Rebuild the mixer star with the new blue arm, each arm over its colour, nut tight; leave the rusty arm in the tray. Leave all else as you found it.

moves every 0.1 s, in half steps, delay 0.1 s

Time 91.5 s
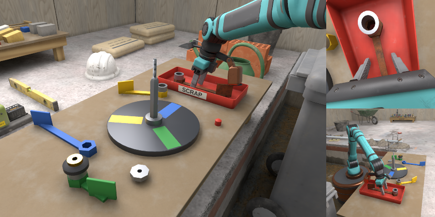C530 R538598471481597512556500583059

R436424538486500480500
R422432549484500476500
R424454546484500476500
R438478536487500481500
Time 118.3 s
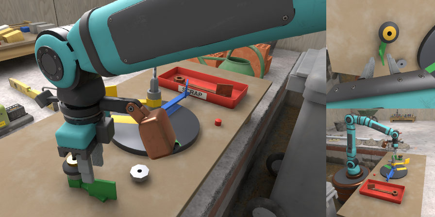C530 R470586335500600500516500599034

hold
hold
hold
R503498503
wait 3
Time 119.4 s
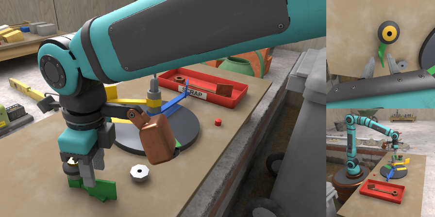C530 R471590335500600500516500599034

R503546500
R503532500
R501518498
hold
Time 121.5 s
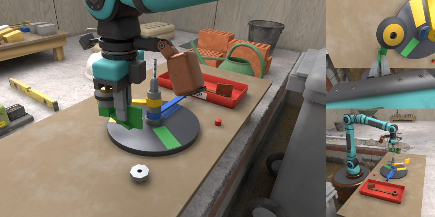C530 R485564356501600499537501593005

R563386596503528503500
R566390598504530501500
R567404600503530500500
R566424598503528500500
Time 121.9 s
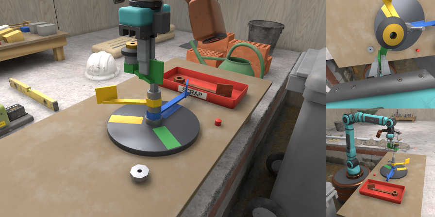C530 R497543375500600499554500584005

R552466578502522501500
R535502554502516501500
R518516526
hold
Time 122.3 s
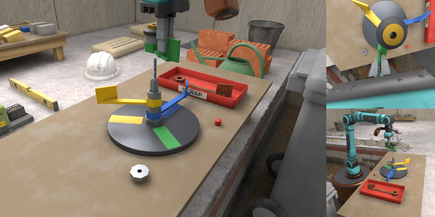C530 R504541386500600499563501578005

hold
R500494497
R500494497504500501500
hold
hold
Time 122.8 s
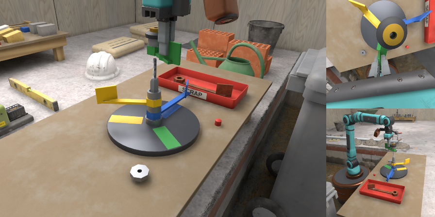C530 R504541386500600499563500578005

hold
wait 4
R501520498
R498544499
R498560499
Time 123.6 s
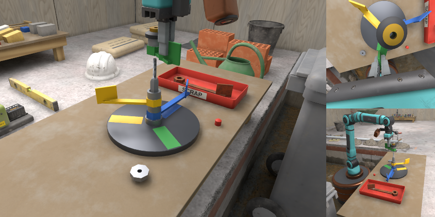C530 R504543386500600500563500578005

R498554499
R503532497
R503512497
hold
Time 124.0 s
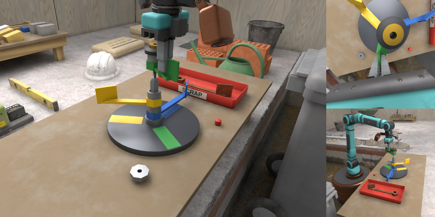C530 R504553386500600500563500578005

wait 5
R498492499
hold
hold
hold
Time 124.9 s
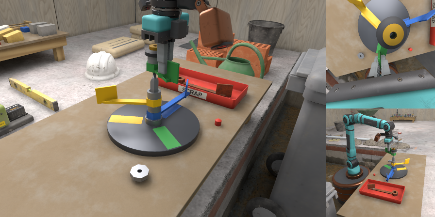C530 R504553386500600500563500578005

R500504497
R500512497
R500522497
R501526498
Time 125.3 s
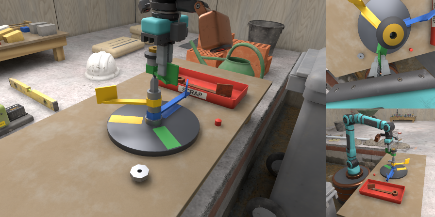C530 R503555386500600500563500578005

R501528498
R503530500
R501532498
R501536498
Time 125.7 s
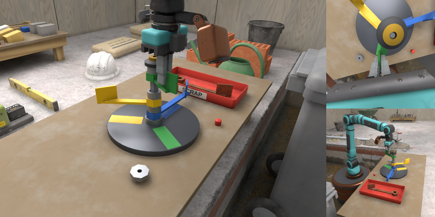C530 R504560386500600500563500578005

R501538498
R501534498
R501520498
hold
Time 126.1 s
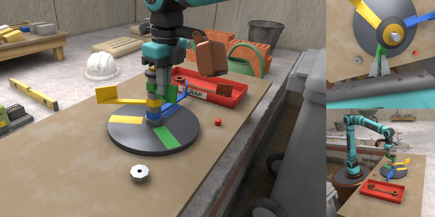C530 R504568386500600500563500578005

hold
hold
R500498497500500500540
R500498497500500500540
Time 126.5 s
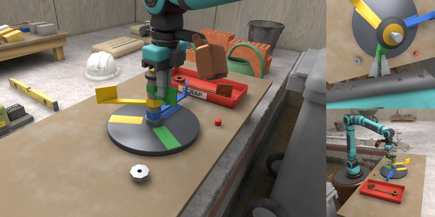C530 R504568386500600500563500578018

R501498498500500500538
hold
R501498498
hold
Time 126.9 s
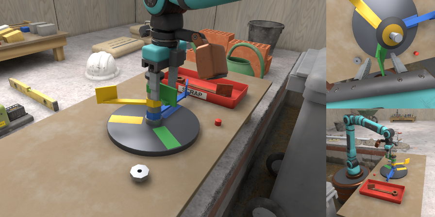C530 R504568386500600500563500578056

R500494497
R501468498
R500440497500496500500
R498424490500476500500
R494430482500450500500
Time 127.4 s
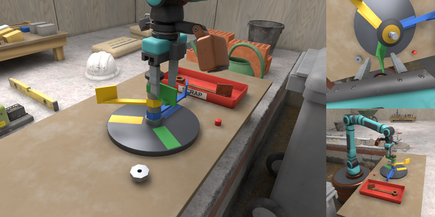C530 R504561386500600500560500580056

R490450468500416500500
R488470461500392500500
R486488454500378500500
R485500453500372500500
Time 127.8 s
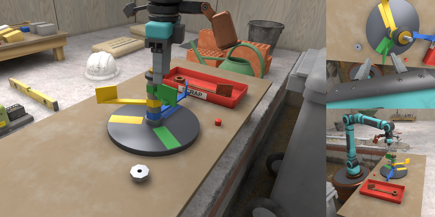C530 R502555381500600500517500599056

R485506453500372500500
R486510454500372500500
R486514454500372500500
R486518454500372500500
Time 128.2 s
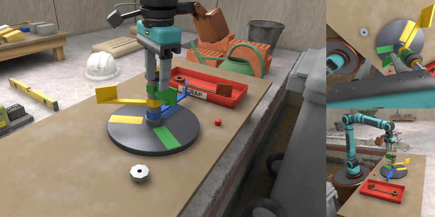C530 R499557372501600500436501577056

R486522454500372503500
R485526453499372502500
R486530454499372502500
R485536453500372500500
